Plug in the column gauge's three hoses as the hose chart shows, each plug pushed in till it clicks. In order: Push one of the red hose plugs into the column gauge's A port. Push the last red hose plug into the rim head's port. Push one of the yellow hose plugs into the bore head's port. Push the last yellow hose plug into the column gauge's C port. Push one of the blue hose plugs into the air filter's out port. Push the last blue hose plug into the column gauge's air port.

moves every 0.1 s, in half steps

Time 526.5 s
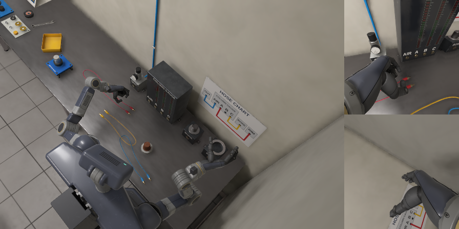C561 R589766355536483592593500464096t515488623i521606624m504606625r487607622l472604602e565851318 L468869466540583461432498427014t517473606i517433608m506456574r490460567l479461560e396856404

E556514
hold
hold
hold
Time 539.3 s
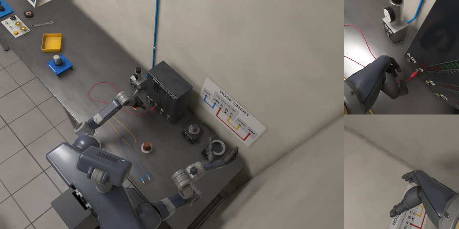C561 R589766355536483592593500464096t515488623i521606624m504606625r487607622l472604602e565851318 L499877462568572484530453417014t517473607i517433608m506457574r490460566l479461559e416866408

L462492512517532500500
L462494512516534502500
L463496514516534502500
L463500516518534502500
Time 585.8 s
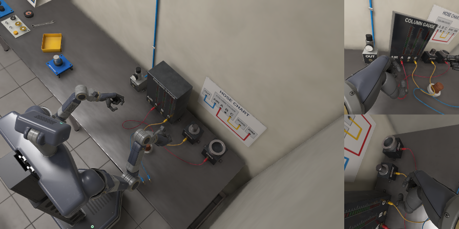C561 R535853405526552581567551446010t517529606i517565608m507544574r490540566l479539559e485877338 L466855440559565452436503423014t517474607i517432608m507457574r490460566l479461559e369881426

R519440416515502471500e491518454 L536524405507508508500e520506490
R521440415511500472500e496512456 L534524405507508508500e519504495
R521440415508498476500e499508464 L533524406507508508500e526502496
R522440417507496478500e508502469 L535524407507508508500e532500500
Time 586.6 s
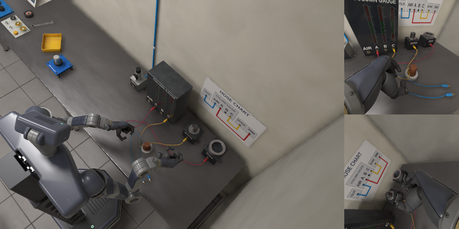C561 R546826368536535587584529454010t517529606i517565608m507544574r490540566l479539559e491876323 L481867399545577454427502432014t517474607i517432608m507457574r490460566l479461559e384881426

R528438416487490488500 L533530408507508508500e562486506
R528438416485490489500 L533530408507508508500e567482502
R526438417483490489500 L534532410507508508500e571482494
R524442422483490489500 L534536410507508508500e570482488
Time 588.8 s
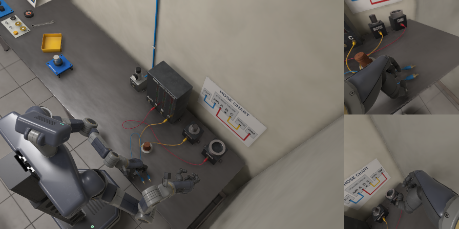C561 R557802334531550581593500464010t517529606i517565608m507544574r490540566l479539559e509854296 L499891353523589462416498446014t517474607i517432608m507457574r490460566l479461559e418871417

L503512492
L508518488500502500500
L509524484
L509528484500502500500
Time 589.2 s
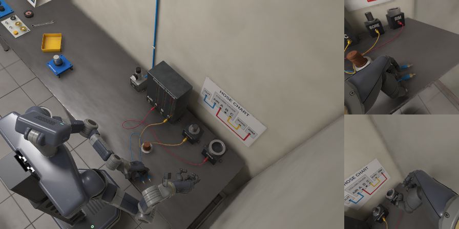C561 R557802334531550581593500464010t517529606i517565608m507544574r490540566l479539559e509854296 L502896350523589461416498446014t517474607i517432608m507457574r490460566l479461559e419872415

L508530486500502500500
L505526490500502500500
L502520493
L500512496
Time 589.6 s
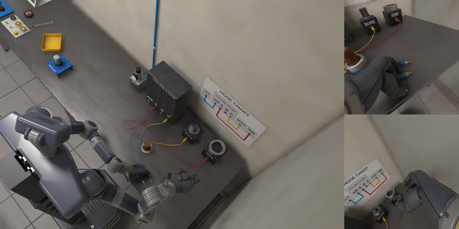C561 R557802334531550581593500464010t517529606i517565608m507544574r490540566l479539559e509854296 L503901348522589461415498447014t517474607i518433608m507457574r490460566l479461559e419872413

L499506498
L497506499
hold
hold
Li499499501
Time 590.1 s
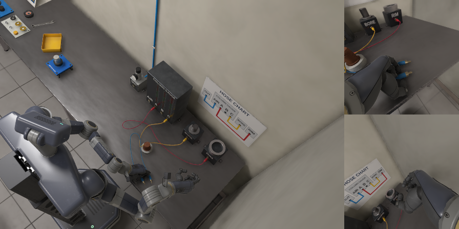C561 R557802334531550581593500464010t517529606i517565608m507544574r490540566l479539559e509854296 L503902348523589461415499447014t517474606i518433607m507457574r490460566l479461559e419872413

Lt501496500i500503501
L497504499t500495500i500504500
Li500504500
Li501504501
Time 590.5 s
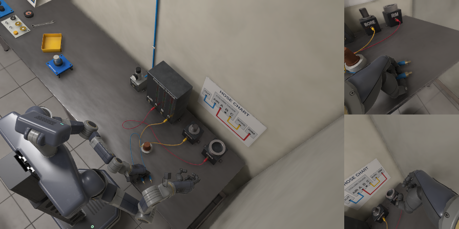C561 R557802334531550581593500464010t517529606i517565608m507544574r490540566l479539559e509854296 L503902348523589461415499447008t518469606i518437607m507457574r490460566l479461559e419872413

Lt500498500i501504501
Li500504501
Lt500497500i500504500
Lt500498500i500502500
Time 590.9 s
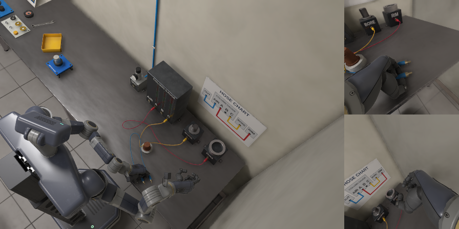C561 R557802334531550581593500464010t517529606i517565608m507544574r490540566l479539559e509854296 L503902348523589461415499447004t518467606i518441607m507457574r490460566l479461559e419872413

Lt500499499i500501499
Lt500496498i500504498m500500497r500500497l500500498
Lt500494497i501506497l501500497
L496500500t500492496i501508496m500500497r500500497
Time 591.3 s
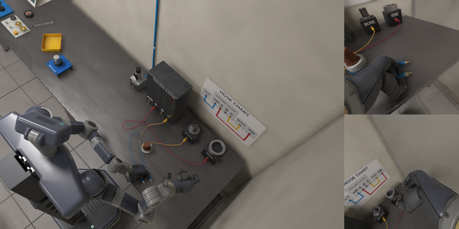C561 R557802334531550581593500464010t517529606i517565608m507544574r490540566l479539559e509854296 L503902348522589461415498447002t518466605i519442606m507457571r490460563l479461557e419872413

L494490500t502485492i503514492m500500497r500500497l501499498
L493476505t502480488i504518488m500500497r500500497l500500498
L489454517497496499500t502484492i503515492m500500497r500500497l500500498e503490514
L481440533496490500500t501487494i502513494m500500497r500500497l500500498e497492520
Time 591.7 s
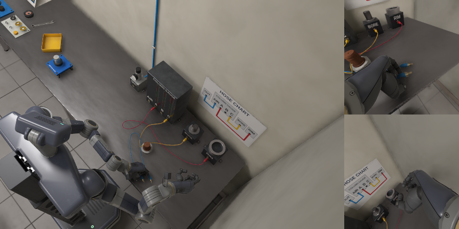C561 R557802334531550581593500464010t517529606i517565608m507544574r490540566l479539559e509854296 L502895350523589461416498445001t518465605i519443607m507457568r490460560l479460554e419872414

L468440557490480502500t501491496i502509496m500500497l500499498e481506522
L458448576486472503500t501489495i500510495m500500497r500499497l500499498e464518522
L456458586486468503500t503487493i499512493m500500497l500499498e453522522
L456468592486466503500t503484491i501514491m500499498e447522518
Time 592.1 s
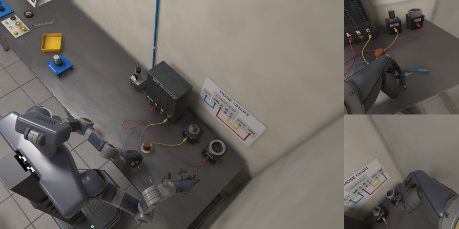C561 R557802335531550581593500464010t517529606i517565608m507544574r490540566l479539559e509854296 L494884367531585458430490430001t517466606i519443607m507456564r490459557l478459552e412875419

L460478597484466502500t503482489i503516490r499499499l500499499e443524513
L463484600484466502500t503480487i504518488m500499499e442524510
L464488602486466503500t504478486i504520486r499498499e444520504
L466492601486466503500e448518498
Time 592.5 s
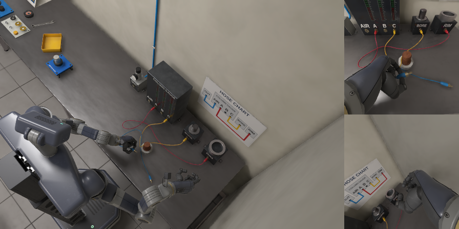C561 R557802334531550581593500464010t517529606i517565608m507544574r490540566l479539559e509854296 L486881389540581457450480416001t518465606i519443607m507455563r490457556l478458551e399880422

L468496600486466503500t503479486e451516495
L468498600486466503500t503480488i504518488e457514495
L468498600485466501500t502484491i503515491m500499499r500499499l500500499e464510495
L468500600486466503500t501489494i502511494l500499499
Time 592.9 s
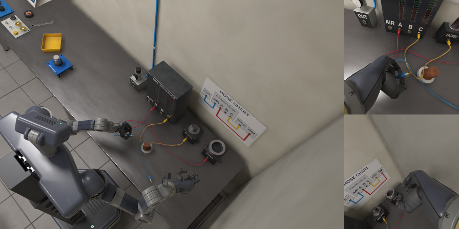C561 R557802334531550581593500464010t517529606i517565608m507544574r490540566l479539559e509854296 L480880412550577460474469409002t518465606i519443607m507455562r490457555l478458550e389883420

L470502601486466503500t501491495i501509495
L472506601486468503500i502509495l501500500
L472506601486468503500
L474508600486466503500
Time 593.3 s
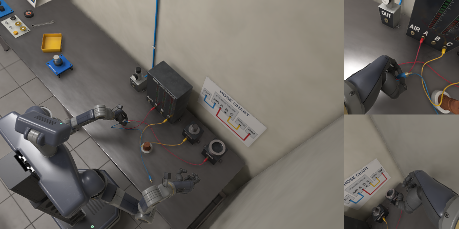C561 R557802334531550581593500464010t517529606i517565608m507544574r490540566l479539559e509854296 L474881434558574465498458409002t518466606i519442607m507454562r490456555l478458550e385884420

L475508602486466503500e493492522
L475510602486466503500e496488527
L477512601486466503500e500488528
L478514600486468503500
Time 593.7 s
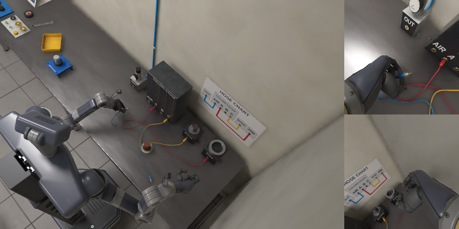C561 R557802334531550581593500464010t517529606i517565608m507544574r490540566l479539559e509854296 L470884457564572472521448417002t518466606i519442607m507454562r490456555l478458550e384882425

L481516601486468503500
L483518601486466503500
L487520599486466503500
L492522597486468503500t502488494i502512494m500501501r500501501
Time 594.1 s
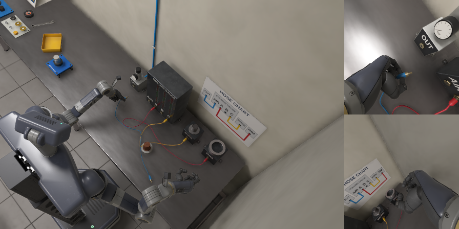C561 R557802335531550581593500464010t517529606i517565608m507544574r490540566l479539559e509854296 L467889480568571481542441431002t518466606i519442607m507454562r490456555l478458550e387877432

L502520585486468503500t502486492i502514492
L510518571486468503500t502483490i501516490
L516514552490474502500t503481488i501517488e526468533
L519508538496484501500t503479487i502519487
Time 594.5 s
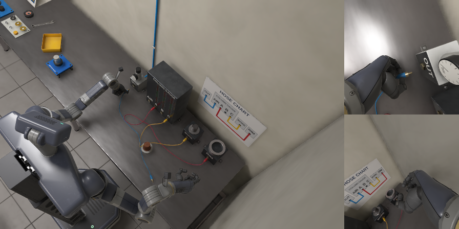C561 R557802335531550581593500464010t517529606i517565608m507544574r490540566l479539559e509854296 L470893495570570488556436448001t518465606i519443607m507455562r490457556l478458550e392870440

L516504524498494501500t504480488
L511500513t503484491i503515491m500499499r500499499
L504500505t502489494i502511494l500500499
Lt501491495i502509495
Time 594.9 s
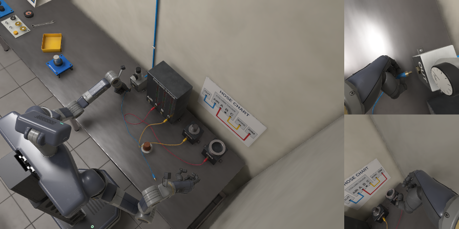C561 R557802335531550581593500464010t517529606i517565608m507544574r490540566l479539559e509854296 L472893498570570489557435449002t518466606i518443607m507454562r490457555l478458550e395867442

Ll500500501
hold
hold
L502498506
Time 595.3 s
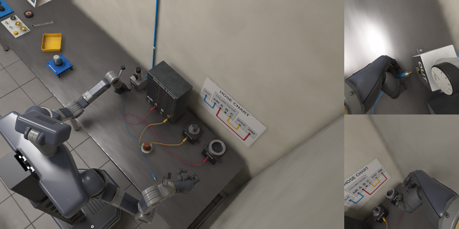C561 R557802335531550581593500464010t517529606i517565608m507544574r490540566l479539559e509854296 L472893498570570489557436449002t518466606i519442607m507454562r490456555l478458551e395868442

L509498514502504499500
L510498515
L508500510
L507498508
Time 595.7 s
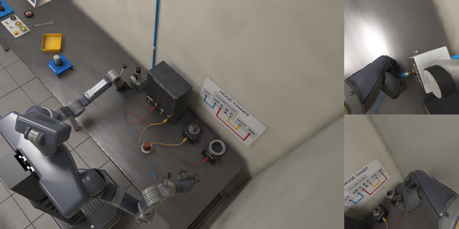C561 R557802335531550581593500464010t517529606i517565608m507544574r490540566l479539559e509854296 L475893500570570488555436447002t518466606i519442607m507454562r490456555l478458551e397865444

L505498509m500501501r500500501
L505498509
L505498509t502489494i502512493
Lt502486493i502514492
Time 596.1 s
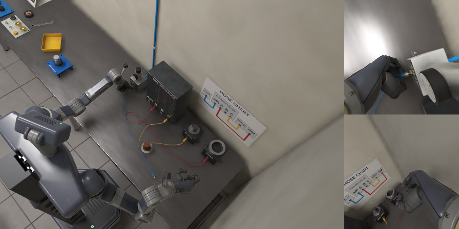C561 R557802334531550581593500464010t517529606i517565608m507544574r490540566l479539559e509854296 L476894502570571488556436448002t518465606i523442608m507455562r490456556l478458551e398864445

L503496503t502484491i500516489
Lt503482490i499518487
Lt505480488i503520486
Lt505479487i504520485
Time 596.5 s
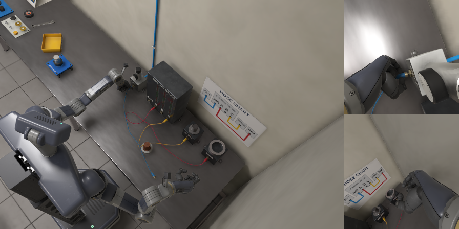C561 R557802334531550581593500464010t517529606i517565608m507544574r490540566l479539559e509854296 L476893502570570488556436447001t517465605i519443607m507455562r490456556l478458551e399863445

hold
Li504520486
hold
hold
L501498502
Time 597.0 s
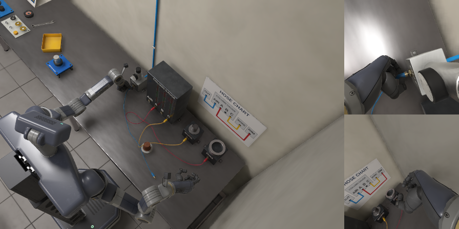C561 R557802334531550581593500464010t517529606i517565608m507544574r490540566l479539559e509854296 L477893502570570488556436447001t517465605i519443607m507455562r490456556l478458551e399863445

L506496504
L510494509
L513494512
L514494514
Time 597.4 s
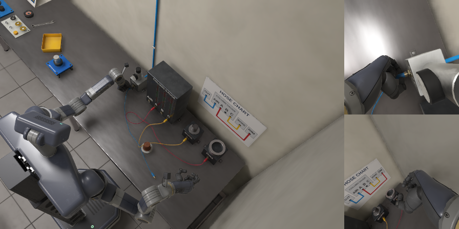C561 R557802334531550581593500464010t517529606i517565608m507544574r490540566l479539559e509854296 L478893503570571488556436448001t516465605i519442607m507455562r490456556l478458551e400862446

L512494510
hold
hold
hold
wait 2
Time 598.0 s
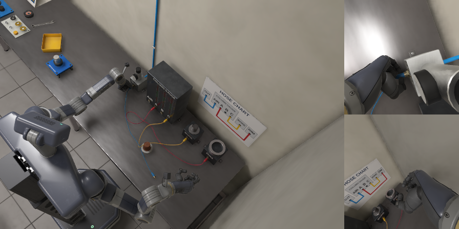C561 R557802334531550581593500464010t517529606i517565608m507544574r490540566l479539559e509854296 L478893503570571488556436448001t516465605i519442607m507455562r490456556l478458551e401861446

R503500501
hold
hold
L501498502t504481489i504519487
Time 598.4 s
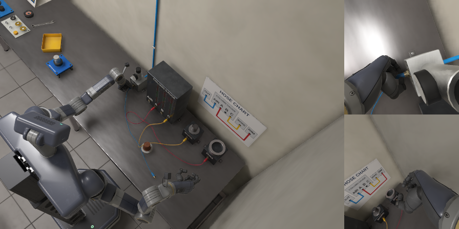C561 R557802334531550581593500464010t517529606i517565608m507544574r490540566l479539559e509854296 L478893503570571488556436448001t516465605i519442607m507455562r490456556l478458551e401861446

L492500497t502491496i502509495
L492500495t500501500i500501500
Lt499502500i499499500
Lt499503501i499498500
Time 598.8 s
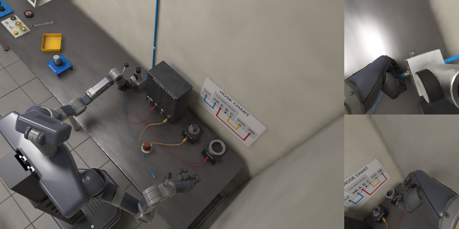C561 R558802335531550581593500464010t517529606i517565608m507544574r490540566l479539559e509854296 L477893503570570488556436447004t516467606i518441608m507455562r490456556l478458551e399863445

Lt499503500i499497500
Lt500505500i500494500m500501504r500501502l500501501
Lt501504500m500502507r500502506l501502504
Lt502501500i500497500m500502507r500501503l501503504
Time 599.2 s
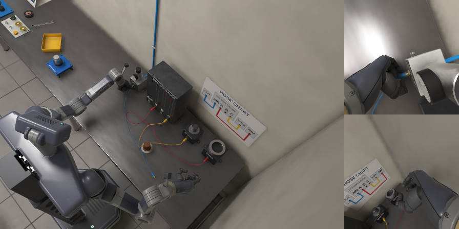C561 R558802334531550581593500464010t517529606i517565608m507544574r490540566l479539559e509854296 L477893503570570488556436447011t516472606i518435608m507457568r490458560l478460554e399863445

Lm500500506r500502505l500501504
R496498500 Lm499499505r500501505l500500503
R495498498 Ll500500503
Lr500500502
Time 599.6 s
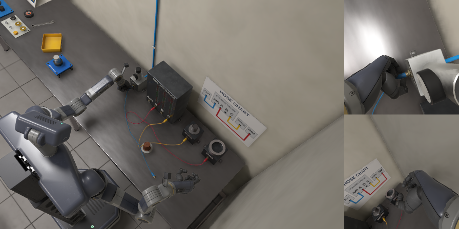C561 R557802334531550581593500464010t517529606i517565608m507544574r490540566l479539559e509854296 L477893503570570488556436447011t518471606i518434608m506456574r490459565l478461558e399863445

Lm500500501r500500501
Ll501500501
hold
L497494497t499503501i499498500l501500501
L493484494
L488468485t500502500
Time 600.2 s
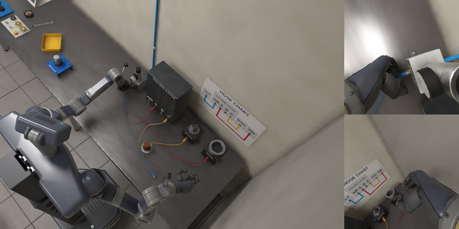C561 R557802334531550581593500464010t517529606i517565608m507544574r490540566l479539559e509854296 L476891502570570488556436447014t517474607i517433608m506457574r490459566l479461559e399863445

L485450472
L488440453502504499500
L496438433504508499500e494508496
L503444419506514498500e495510493
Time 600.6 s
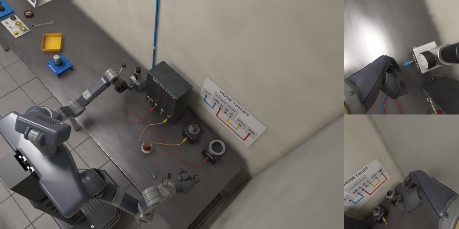C561 R557802334531550581593500464010t517529606i517565608m507544574r490540566l479539559e509854296 L475878490570570487553437443014t517474606i517432608m506457574r490459566l479461559e397865444

L507454412510522498500
L514464407513530499500
L517470406514532497500
L519476405514532497500
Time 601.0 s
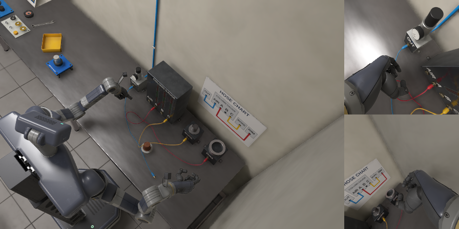C561 R557802334531550581593500464010t517529606i517565608m507544574r490540566l479539559e509854296 L478870469568571480538443427014t517474606i517432608m506457574r490459566l479461559e397868441

L522478406514532497500
L524482405514532497500e506506489
L526488405514530497500e506504489
L526492405514530497500e512506487
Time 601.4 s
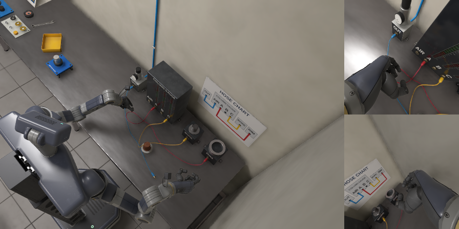C561 R557802334531550581593500464010t517529606i517565608m507544574r490540566l479539559e509854296 L484867448563572472519451415014t517474606i517432608m506457574r490459566l479461559e399870437

L526492405514532497500e516504485
L527494404514532497500e518502487
L528498406514530497500e523500487
L528502406514530497500e525498486
